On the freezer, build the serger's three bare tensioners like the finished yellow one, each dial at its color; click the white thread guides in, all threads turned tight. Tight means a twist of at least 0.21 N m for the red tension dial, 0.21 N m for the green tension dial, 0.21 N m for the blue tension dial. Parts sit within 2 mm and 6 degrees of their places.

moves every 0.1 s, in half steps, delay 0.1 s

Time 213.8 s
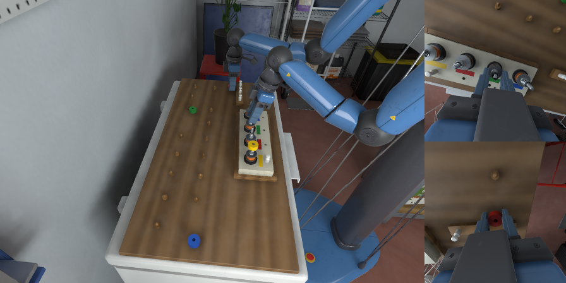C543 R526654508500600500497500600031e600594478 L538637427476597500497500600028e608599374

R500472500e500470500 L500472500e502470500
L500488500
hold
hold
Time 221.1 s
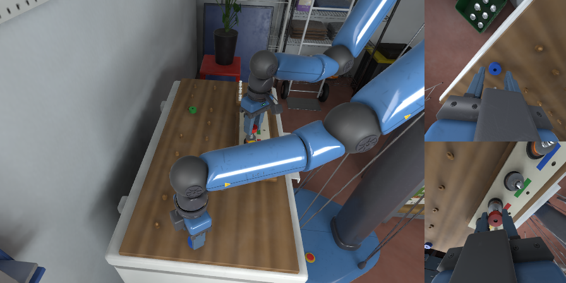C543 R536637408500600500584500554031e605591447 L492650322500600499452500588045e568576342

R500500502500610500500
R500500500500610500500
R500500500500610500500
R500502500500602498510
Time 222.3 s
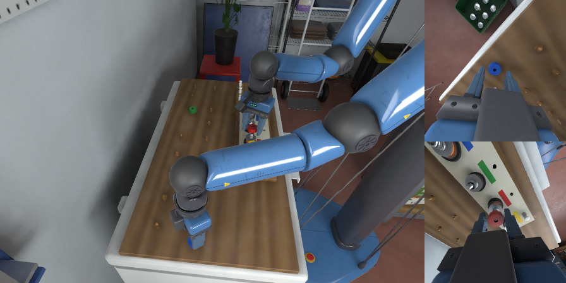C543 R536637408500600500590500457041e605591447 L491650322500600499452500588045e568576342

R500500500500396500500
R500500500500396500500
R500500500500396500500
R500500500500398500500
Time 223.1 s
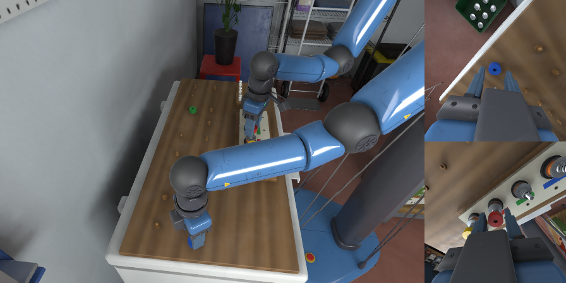C543 R536637408500600500543500590041e605591447 L491650322500600499452500588045e568576342

R500500500500398500500
R500500500500398500500
R500500500500396500500
R500500500500396500500
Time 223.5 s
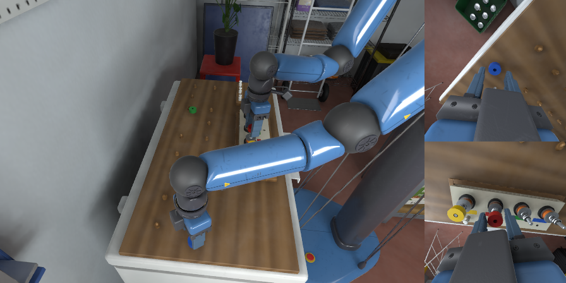C543 R536638408500600500457500590041e605591447 L491650322500600499452500588045e568576342

R502500500500398500500
R502498500500398500500
R500498500500396500500
R500500500500396502500
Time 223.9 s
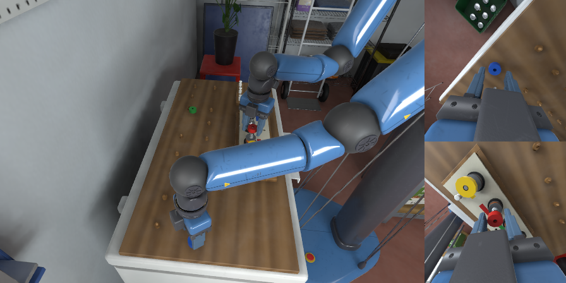C543 R537638408500600500410501543041e605591447 L491650322500600499452500588045e568576342

R500500500500396502500
R500500500500396500500
R500500500500398500500
R500500500500398500500
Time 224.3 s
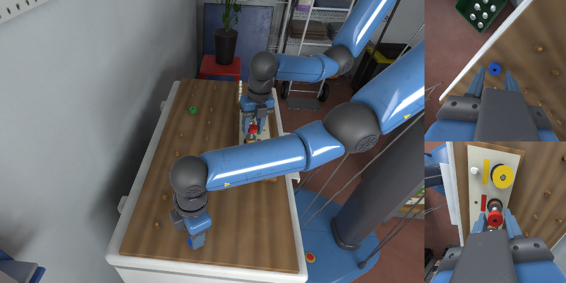C543 R536638408500600500406500466041e605591447 L491650322500600499452500588045e568576342

R502500500500396500500
R502500500500402500500
R500500500500440502500
hold
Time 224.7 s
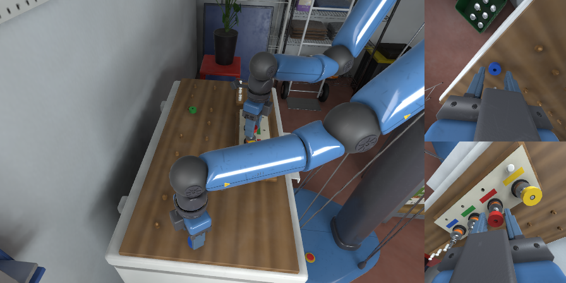C543 R536638408501600500455500411041e605591447 L491650322500600499452500588045e568576342

R500500500500498500500
R502500500500500500480
hold
R500498500
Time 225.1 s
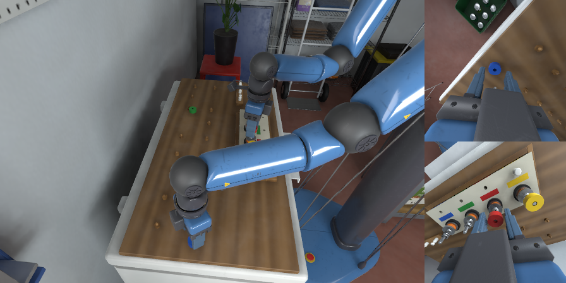C543 R536638408500600500464500407041e606592447 L491650322500600499452500588045e568576342

hold
hold
hold
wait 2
R500498500500544500500
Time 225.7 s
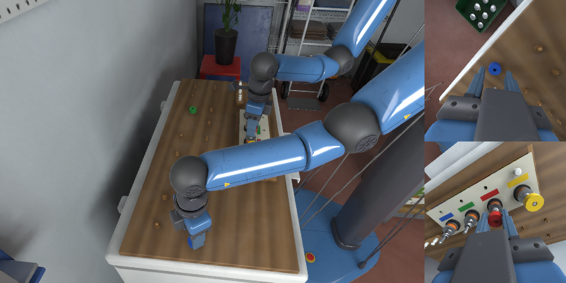C543 R536638408500600500463500407030e606592447 L491650322500600499452500588045e568576342

R500498500500588500500
R500498500500602500500
R500498500500602500500
R500500500500602500500
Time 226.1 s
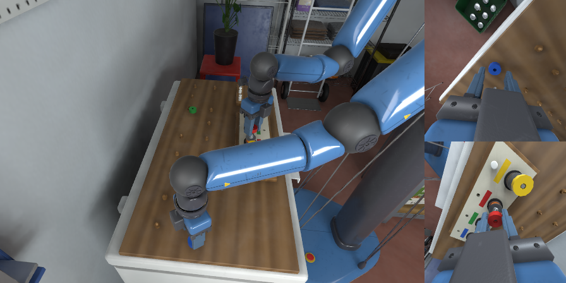C543 R536638408500600500417500445030e606592447 L491650322500600499452500588045e568576342

R500500500500604500500
R500500500500604500500
R500500500500604500500
R500500500500604500500
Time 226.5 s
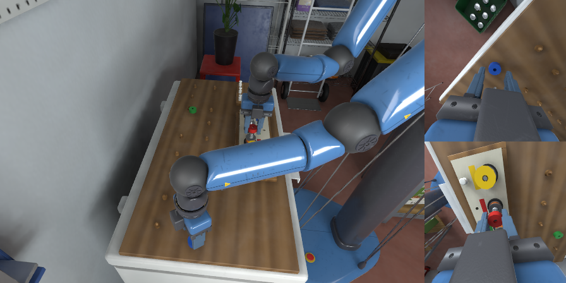C543 R537638408500600500402500520030e605591447 L492650322500600499452500588045e568576342

R500500500500604500500
R500500500498602500500
R500500500498602500500
R500500500500604500500
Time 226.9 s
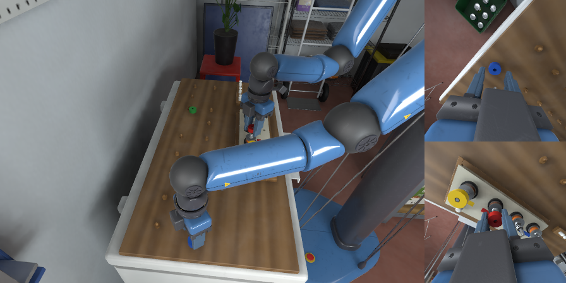C543 R537638408500600500445500583030e605591447 L492650322500600499452500588045e568576342

R500500500500604500500
R498500500500604500500
R498500500500604500500
R498500500500602500500
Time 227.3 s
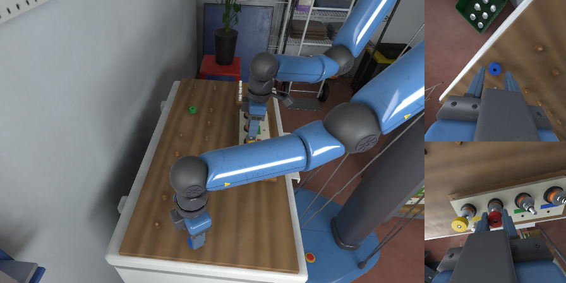C543 R537638408500600500529500596030e605591446 L492650322500600499452500588045e568576342

R500500500500604500500 L500500500
R500500500500604500500
R500500502500604500500
R500500502500604500500
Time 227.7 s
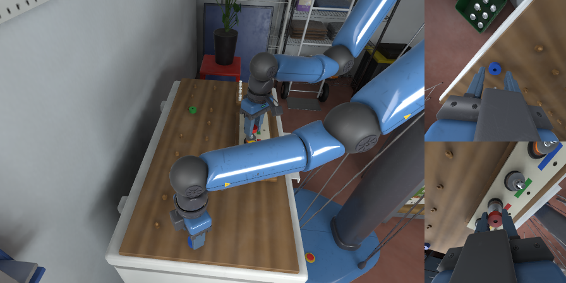C543 R537638408500600500583500555030e605591446 L491650322500600499452500588045e568576342

R500500502500602500500
R500500500500604500500
R500500500500604500500
R500500500500604500500
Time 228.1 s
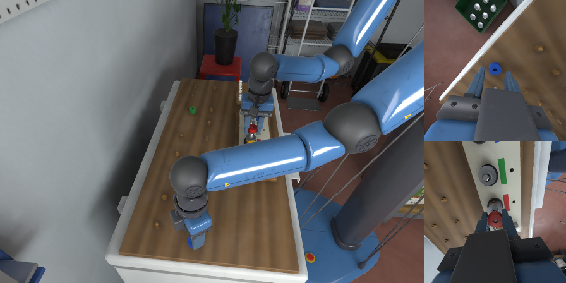C543 R537638408500600500596500471030e605591447 L492650322500600499452500588045e568576342

R500500502500596500511
R500500502500560500500
hold
hold
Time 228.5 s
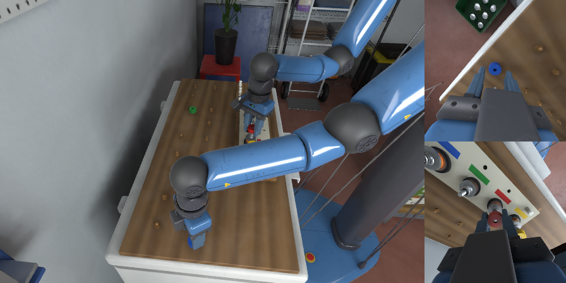C543 R536638408500600500573500431032e605591447 L492650322500600499452500588045e568576342

R500500500500500500500
hold
R500498498500492500500
R500498500500454500500
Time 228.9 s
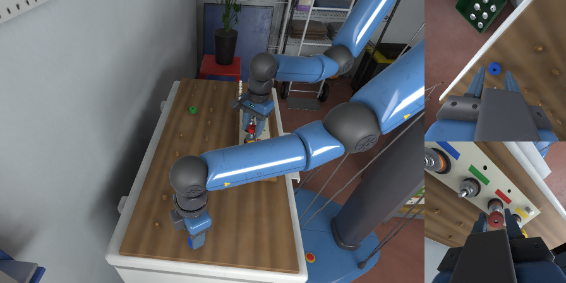C543 R536638408500600500574500433041e605591447 L491650323500600499452500588045e568576342

R500498500500414500500
R502500500500396500500
R502500500500392500500
R500500500500392500500
